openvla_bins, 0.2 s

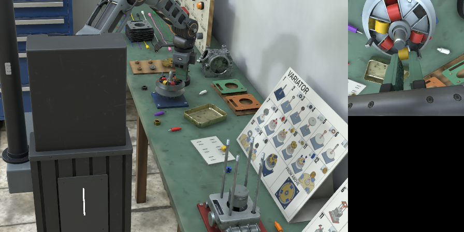R 29 -151 1921, -5 85 53, 27 -50 82, 13. Base. Camera 946, 6 -86 -50

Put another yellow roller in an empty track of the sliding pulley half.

128 133 131 128 128 128 0 128 128 128
